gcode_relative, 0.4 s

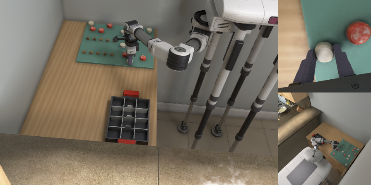R 610 23 30, -1 -1 -100, 12 -99 1, 32. Base. Camera 602 1287 1140, -4 -68 -74, -100 -3 8

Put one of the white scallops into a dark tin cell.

G91 G1 X0.1 Y-0.1 Z10.0 A0.0 B0.0 C0.0 S29.7
